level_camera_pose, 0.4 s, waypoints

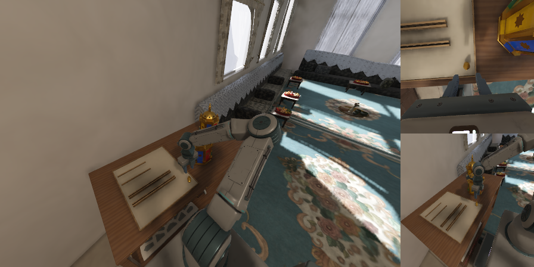R -60 661 503, 0 100 1, 73 0 68, 40. Base. Camera 796, 1 61 79, 100 -1 0
R485665376500600501573500568040 B500500500

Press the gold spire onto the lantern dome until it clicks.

R485673375498600500574501568040
